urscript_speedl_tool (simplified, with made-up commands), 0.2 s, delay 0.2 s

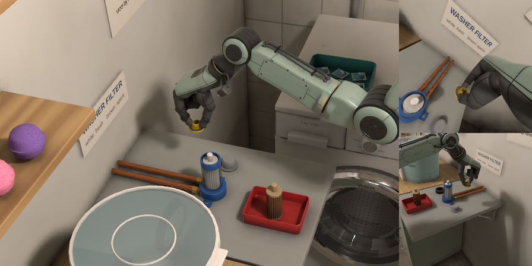R -94 1049 1282, -1 100 1, -93 -1 37, 7, tips 20 37 148, 21 73 150, 8 54 75, -13 51 67. Base. Camera 1198, -5 65 76, 100 8 0

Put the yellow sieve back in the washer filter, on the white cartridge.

speedl(in_tool([0.148, -0.121, 0.000, 0.00, 0.00, 0.00]), a=5)
rq_move(255)
set_thumb([0.000, 0.000, 0.000])
set_index([0.000, 0.000, 0.000])
set_middle([0.000, 0.000, 0.000])
set_ring([0.000, 0.000, 0.000])
set_base([0.000, 0.000, 0.00])
